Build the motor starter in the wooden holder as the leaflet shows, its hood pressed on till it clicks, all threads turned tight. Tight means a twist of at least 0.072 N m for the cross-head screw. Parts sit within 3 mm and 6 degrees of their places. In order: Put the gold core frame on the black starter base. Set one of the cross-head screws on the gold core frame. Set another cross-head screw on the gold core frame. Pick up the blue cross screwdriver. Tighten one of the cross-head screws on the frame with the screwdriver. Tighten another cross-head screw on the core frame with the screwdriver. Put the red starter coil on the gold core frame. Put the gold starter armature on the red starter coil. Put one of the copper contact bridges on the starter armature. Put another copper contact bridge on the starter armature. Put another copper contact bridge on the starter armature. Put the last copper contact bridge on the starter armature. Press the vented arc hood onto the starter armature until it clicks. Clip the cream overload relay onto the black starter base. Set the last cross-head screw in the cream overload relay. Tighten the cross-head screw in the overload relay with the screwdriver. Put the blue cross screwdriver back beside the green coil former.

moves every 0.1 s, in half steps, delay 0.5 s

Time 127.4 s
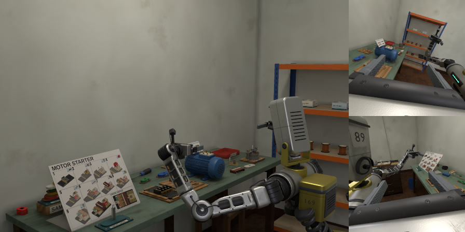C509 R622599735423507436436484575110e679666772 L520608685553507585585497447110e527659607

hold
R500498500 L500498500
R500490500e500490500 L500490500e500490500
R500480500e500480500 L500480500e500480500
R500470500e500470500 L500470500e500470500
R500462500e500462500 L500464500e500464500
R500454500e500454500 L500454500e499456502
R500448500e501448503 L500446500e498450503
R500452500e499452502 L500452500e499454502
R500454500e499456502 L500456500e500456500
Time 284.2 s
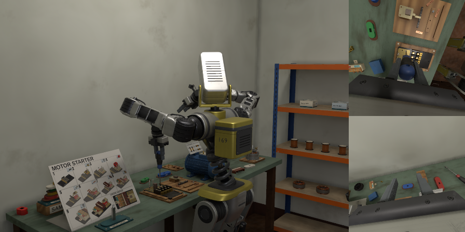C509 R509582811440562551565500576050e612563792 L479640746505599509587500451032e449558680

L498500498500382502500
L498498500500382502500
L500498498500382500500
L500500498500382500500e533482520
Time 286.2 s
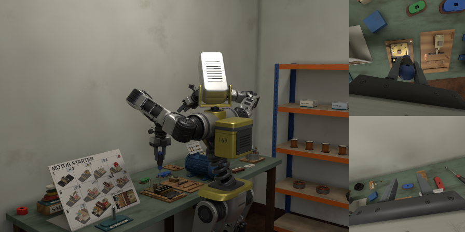C509 R509582811440562551565500576050e612563792 L478642746497600509595500531032e453554683

L500506496500622500500
L500506496500622498500
L498506496500622498500e499526508
L498506498500620498500
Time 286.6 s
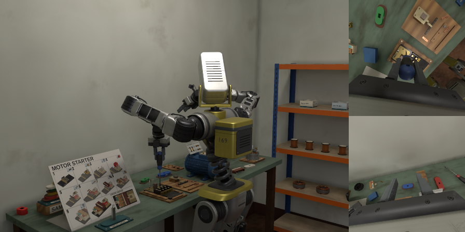C509 R509582811440562551565500576050e612563792 L479642746505600508585500448032e449560680

L498506498500620500500
L500506496502622500500
L498506496502622500500e507512515
L498506498500622498500
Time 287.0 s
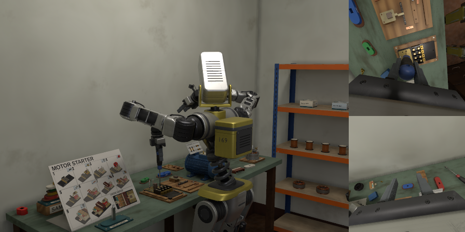C509 R509582811440562551565500576050e612563792 L479642745510599501515500401032e447567681

L498506500500614498500
L498506500500574500500
hold
hold
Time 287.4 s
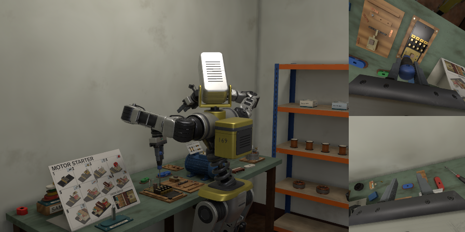C509 R509582811440562551565500576050e612563792 L479642745508599493434500425032e449570684

hold
L500498500500496500500
L500492500500484500500
L500490500500446500500
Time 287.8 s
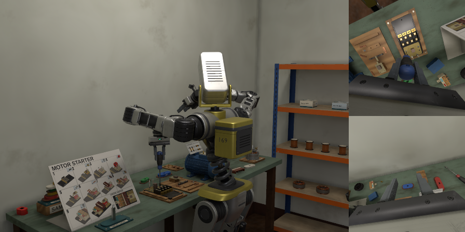C509 R509582811440562551565500576050e612563792 L479642745502599490402500479032e450571686

L500494500500406500500e493490487
L502498500500386500500
L502500502500382500500
L502500502500382500500e493480483
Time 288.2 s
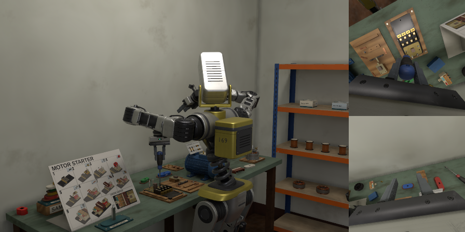C509 R509582811440562551565500576050e612563792 L479641745503599490403500474032e450571686

L500500502500384500500
L500498502500384500500
L500500502500382500500
L498500502500382502500
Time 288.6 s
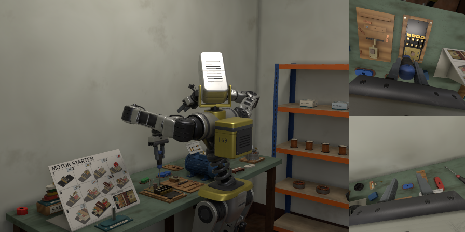C509 R509582811440562551565500576050e612563792 L479641745509599494448500415032e448569683

L500500502498382500500e508466497
L500498502500382500500
L498498502500382500500
L498500500498382500500
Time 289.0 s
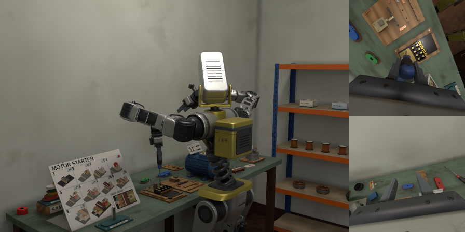C509 R509582811440562551565500576050e612563792 L479641745510599504540500408032e447564680

L498500500498382500500
L498500500500382502500e531462518
L498500500500382502500
L498498500500382500500
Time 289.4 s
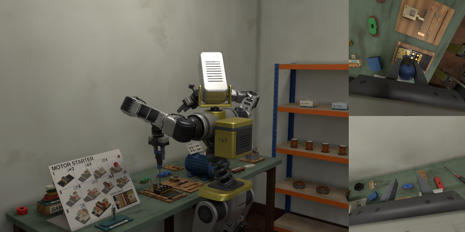C509 R509582811440562551565500576050e612563792 L479641746504599509592500460032e449558680

L498498498500382500500
L498500498500382500500e536474523
L500500498498382500500
L500498498498382500500
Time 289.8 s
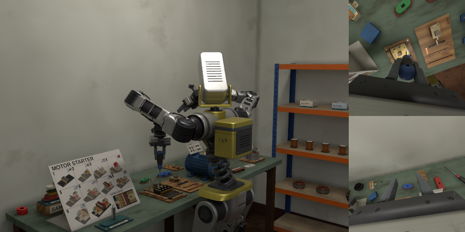C509 R509582811440562551565500576050e612563792 L478641746494600508585500553032e455551684

L500500498500392500500
L500508498500432502500
L500514500500482500500
L500510500500542500500
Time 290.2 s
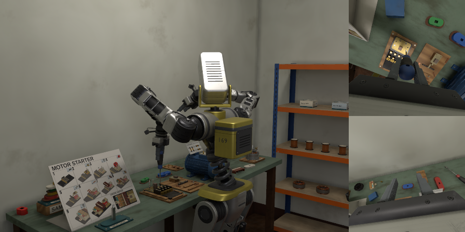C509 R509582811440562551565500576050e612563792 L478641745491600500515501599032e462546688

L500506500500592498500
L500506502500616498500
L500506502500622498500
L502506502500622498500
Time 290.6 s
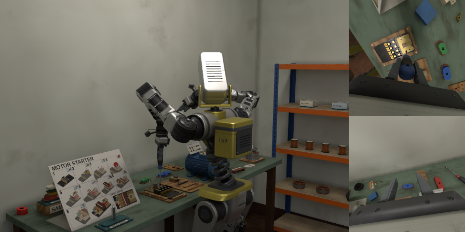C509 R509582811440562551565500576050e612563792 L478642745490599497475501597032e466545691

L502506500500622500500e467524480
L502506500500620498500
L502506500500622498500
L502506498500622498500
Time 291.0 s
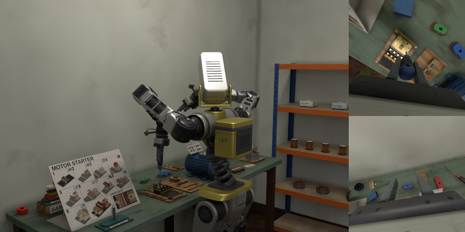C509 R509582811440562551565500576050e612563792 L478642746492600505557501582032e460548687

L502506498500622498500
L502506498500622500500e479534488
L502506498500622500500
L500506498500620498500
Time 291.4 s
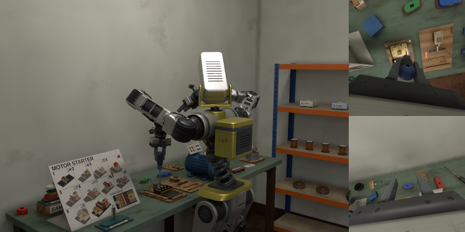C509 R509582811440562551565500576050e612563792 L478642746498600509598500521032e453553683

L500506498500620498500
L500506496500622498500e496526504
L500506496500622500500
L500506496500622500500
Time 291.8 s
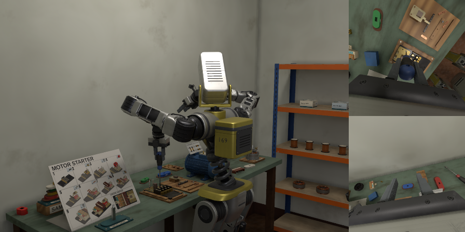C509 R509582811440562551565500576050e612563792 L479642746507600507572500430032e449560680

L498506498500622500500
L498506498500622498500
L498506498500622498500
L498506498502622500500e507510513
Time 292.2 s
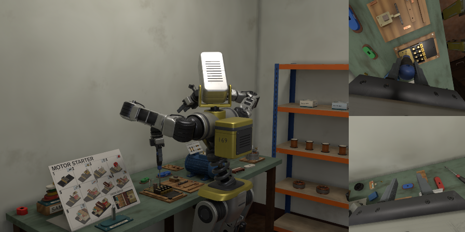C509 R509582811440562551565500576050e612563792 L479642745510599500504500400032e448566681

L498506498502614500500
L498506500500572500500
L498506500500528498500
hold
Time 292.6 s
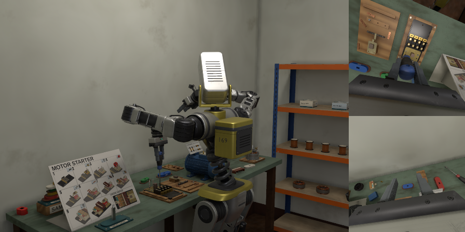C509 R509582811440562551565500576050e612563792 L479642745507599492426500432032e449570684

hold
L500498500500496500500
L500492500500484500500
L500490500500446500500
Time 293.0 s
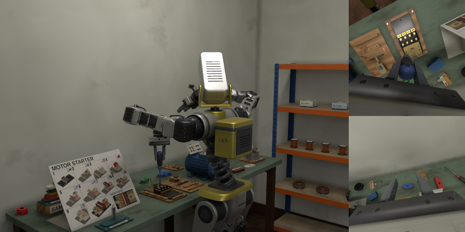C509 R509582811440562551565500576050e612563792 L479642745503599490402500479032e450571686

L502494500500406500500e495486490
L502498502500386500500
L502500502500384500500
L500500502500384500500
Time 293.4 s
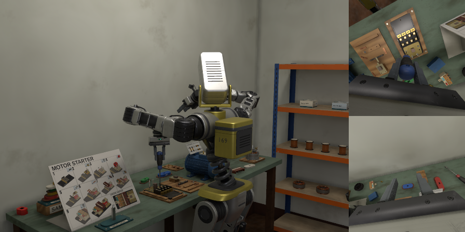C509 R509582811440562551565500576050e612563792 L479641745503599490403500474032e450571686

L500500502500382500500e495480486
L500500502500382500500
L500498502498382500500
L500498502498382500500
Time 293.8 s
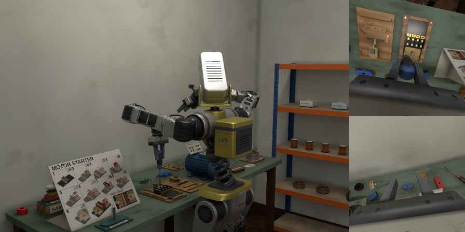C509 R509582811440562551565500576050e612563792 L479641745510599496456500410032e448568683

L500500502500382500500e510464499
L498500502500382502500
L498498500500382502500
L498500500500382500500
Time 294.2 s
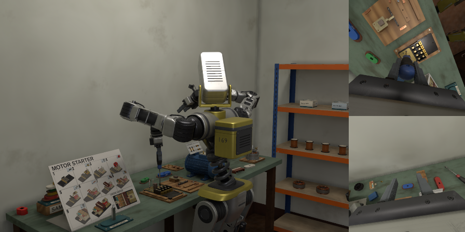C509 R509582811440562551565500576050e612563792 L479641746510599503530500405032e447564680

L498500500500382500500
L498500500498382500500
L498498500498382500500e534466523
L498500500500382500500
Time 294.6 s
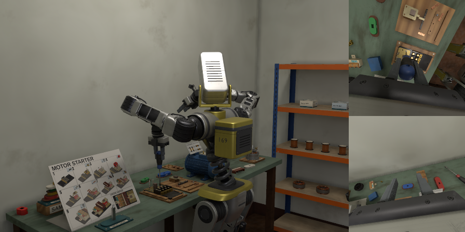C509 R509582811440562551565500576050e612563792 L479641746504600509592500460032e450557680

L498500498500382502500
L500500498500382500500
L500498498500382500500
L500498498500382500500
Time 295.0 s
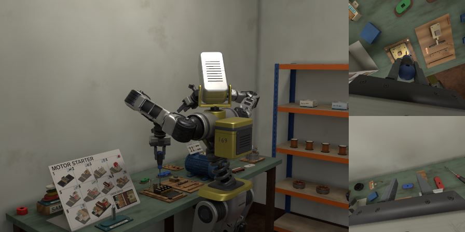C509 R509582811440562551565500576050e612563792 L478641746495600508585500553032e456550684

L500500498500392500500
L500508500500432500500e507508513
L500514500500482500500e492518505
L500510500500544500500
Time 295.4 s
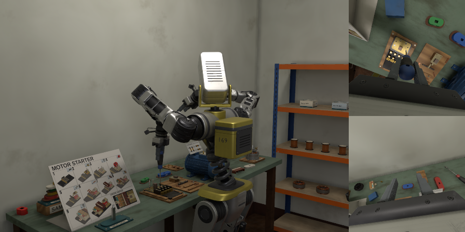C509 R509582811440562551565500576050e612563792 L478641745491600501515501599032e463545688

L500506500500592498500
L500506502500614498500
L500506502500620498500
L502506500500622498500
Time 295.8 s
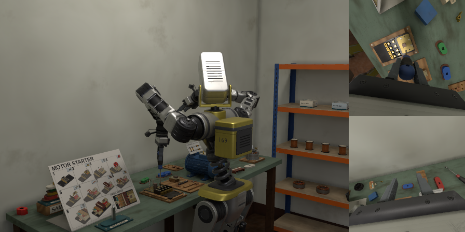C509 R509582811440562551565500576050e612563792 L478642745490599497479501598032e465546691

L502506500500622500500
L502506500500622500500
L502506500500622498500e469532480
L502506498500622498500
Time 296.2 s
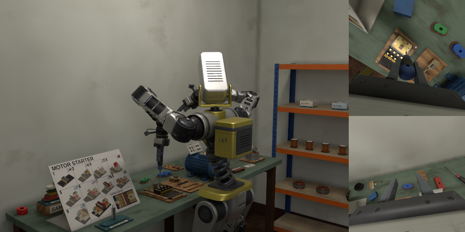C509 R509582811440562551565500576050e612563792 L478642746491600504547501588032e459549687

L502506498500622498500
L502506498500622498500
L502506498500620498500e484532493
L502506498500620500500
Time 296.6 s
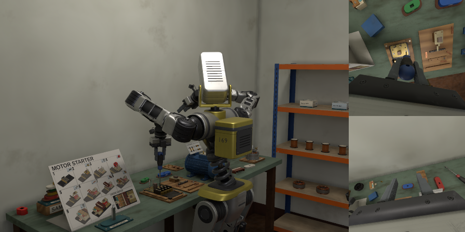C509 R509582811440562551565500576050e612563792 L479642746499600509599500510032e453554683

L500506498500622500500
L500506496500622498500
L498506496500622498500
L500506496500622498500e503524512
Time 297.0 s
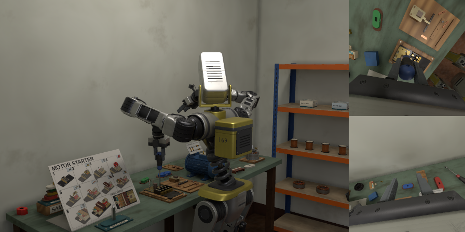C509 R509582811440562551565500576050e612563792 L479642746506600508579500439032e448561680

L500506498500622500500
L500506498500622500500
L498506498500622498500e507512513
L496506498502620498500
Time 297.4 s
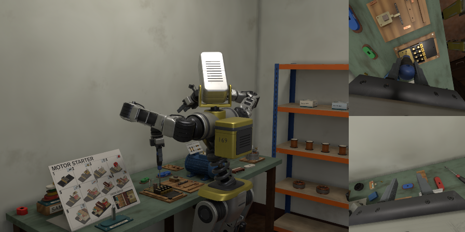C509 R509582811440562551565500576050e612563792 L479642745510599499493500400032e447567681

L498506498502612498500
L500506500500574500500
L500506500500530500500
hold
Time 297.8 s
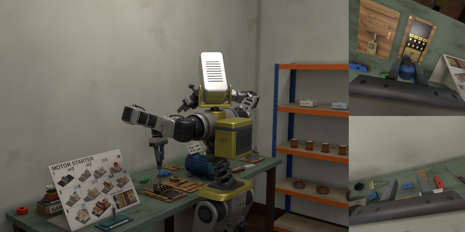C509 R509582811440562551565500576050e612563792 L479642745507599491419500441032e449570684

hold
L500498500500496500500
L500492500500484500500
L500490500500446500500
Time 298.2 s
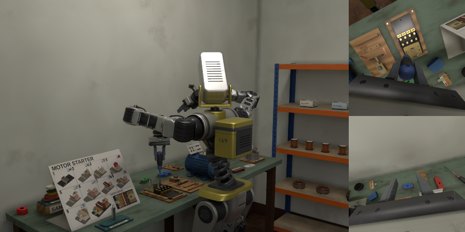C509 R509582811440562551565500576050e612563792 L479642745502599490402500479032e450571686

L500494500500406500500e493488487
L502498500500386500500
L502500502500384500500
L502500502500384500500
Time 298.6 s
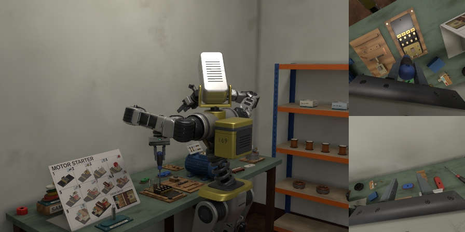C509 R509582811440562551565500576050e612563792 L479641745503599490405500470032e450571686

L500500502500382500500e495478486
L500500502500382500500
L500500502500382500500
L500500502500382500500
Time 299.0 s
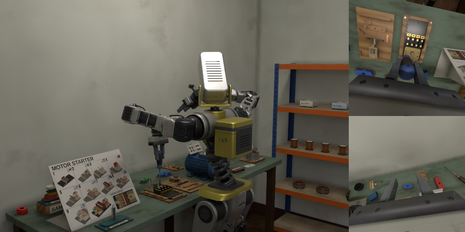C509 R509582811440562551565500576050e612563792 L479641745510599495456500410032e448569683

L500498502500382500500
L498498502498382502500e514464503
L498500502498382500500
L498500502500382500500
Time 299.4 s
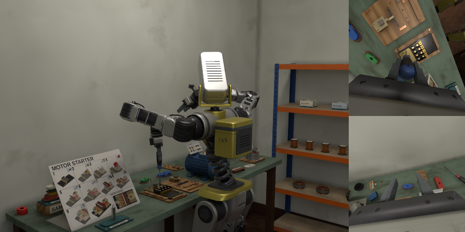C509 R509582811440562551565500576050e612563792 L479641745510599503530500405032e447565680

L498498500500382500500
L498498498498382500500e529464518
L498500500498382500500
L498500500500382502500
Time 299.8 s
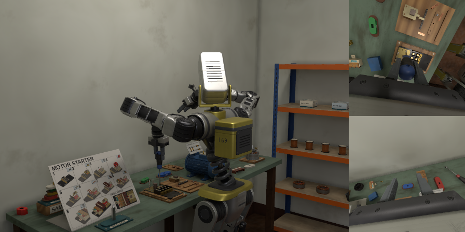C509 R509582811440562551565500576050e612563792 L479641746503599509596500471032e449558680

L498500498500382502500
L498500498500382500500
L500500498500382500500
L500498498498382500500
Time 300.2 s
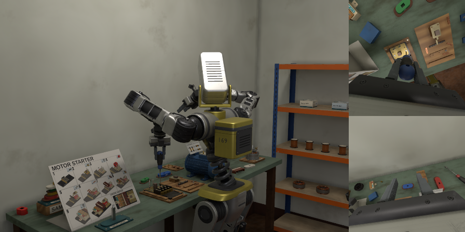C509 R509582811440562551565500576050e612563792 L478641746495600508585500553032e455551683

L500500498498390500500e533484520
L500506500500432500500
L500512500500482502500
L500512500500544500500
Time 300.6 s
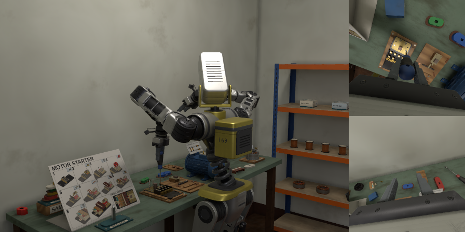C509 R509582811440562551565500576050e612563792 L478641745491600502525500597032e461547688

L500506500500592498500
L500506500500616498500
L502506502500620498500
L502506502500620498500
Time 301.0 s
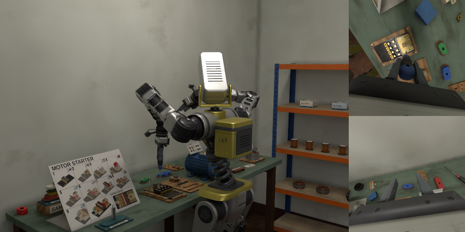C509 R509582811440562551565500576050e612563792 L478642745490599497479501598032e466545691

L502506500500622498500
L502506500500622498500
L502506500500622498500e469530480
L502506498500620498500
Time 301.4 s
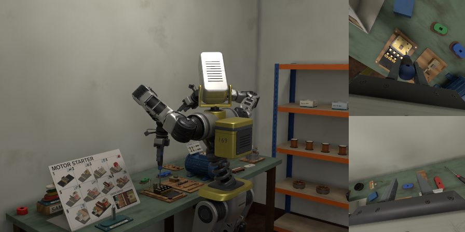C509 R509582811440562551565500576050e612563792 L478642746491600505556501583032e460548688

L502506498500620498500
L502506498500622498500
L502506498500622498500
L502506498500622500500e488532497
